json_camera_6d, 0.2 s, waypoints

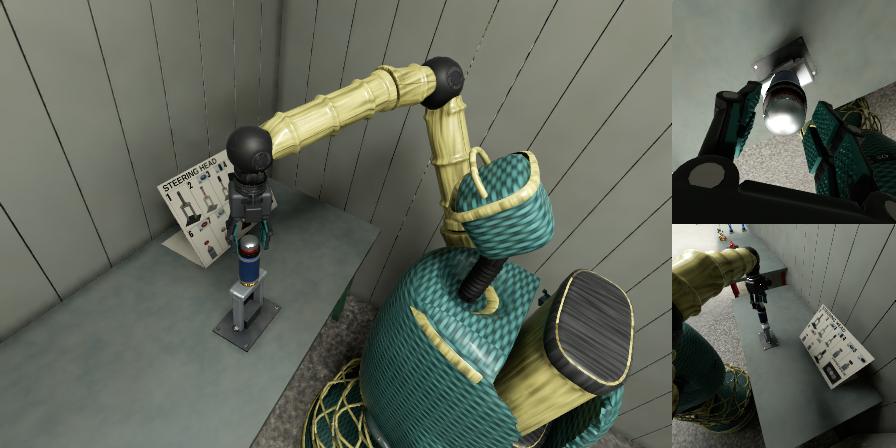R -199 34 743, -19 74 65, 93 -8 36, 55. Camera 887, 18 -74 -65
{"arm": {"position": [-0.199, 0.034, 0.743], "rotation": [-0.322, -0.671, 0.667, 0.928, -0.083, 0.364], "gripper": 0.055}}

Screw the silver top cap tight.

{"arm": {"position": [-0.199, 0.034, 0.743], "rotation": [-0.326, -0.671, 0.667, 0.927, -0.086, 0.366], "gripper": 0.056}}
